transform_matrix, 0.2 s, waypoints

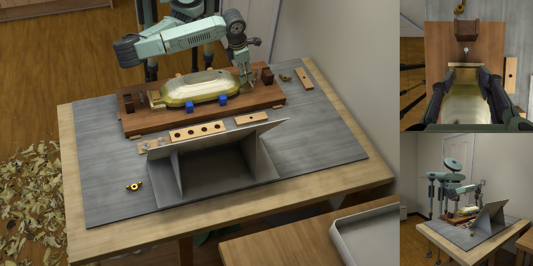R 500 149 119, 0 24 -97, 100 0 0, 52. Base. Camera 1520 -328 1120, -60 18 -78, 28 96 1
matrix: -0.004 1.000 0.000 0.500 0.971 0.004 0.239 0.149 0.239 0.001 -0.971 0.119; gripper: 0.052
base: 0.000 0.000 0.000

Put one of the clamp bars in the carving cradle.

matrix: -0.132 0.991 -0.027 0.499 0.968 0.135 0.213 0.173 0.215 0.002 -0.977 0.140; gripper: 0.056
